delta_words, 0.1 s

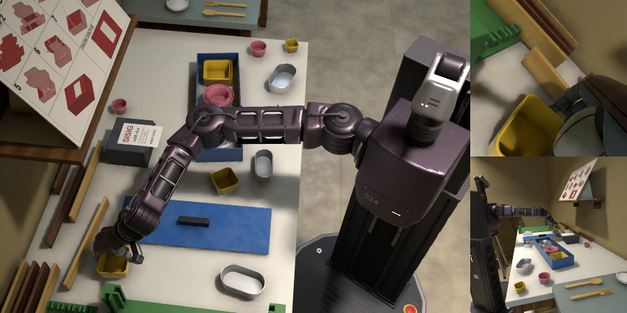R -298 1157 569, 0 100 0, -100 0 2, 48, tips 12 -3 105, 13 77 106, 5 36 60, -9 33 54, -18 33 49. Base. Camera 1196, 0 79 61, 100 0 0

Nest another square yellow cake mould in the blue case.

R up 16 tipaway 0 close 15t500520502i501480499m500500498r500500498l501500499
